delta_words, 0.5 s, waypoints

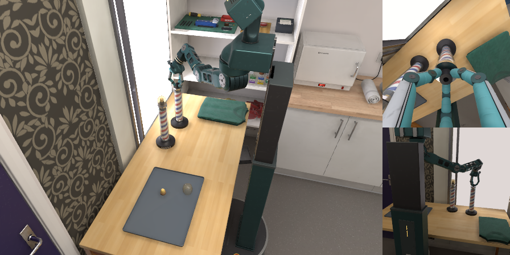R -99 935 1582, 0 100 0, 99 0 13, 21, tips 0 -20 152, 16 9 152, -16 9 152. Base. Camera 1271, -1 64 77, 100 1 0

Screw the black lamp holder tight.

R up 1 near 1 cw 57 close 15t500509496i489493495m511494495
